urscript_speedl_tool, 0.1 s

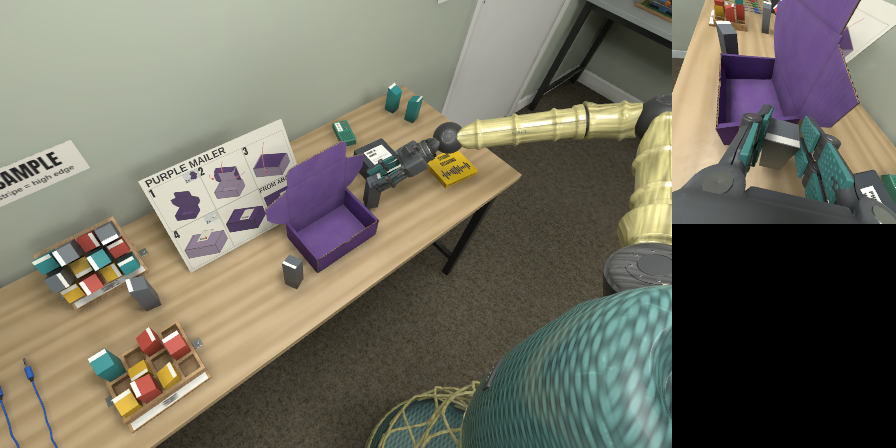R 160 903 777, -80 58 -18, -22 0 98, 39. Base. Camera 1053, 3 83 56, 100 -4 0

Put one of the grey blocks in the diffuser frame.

speedl(in_tool([0.179, 0.000, -0.121, 0.00, 0.00, 0.00]), a=5)
rq_move(186)
set_base([0.000, 0.000, 0.00])
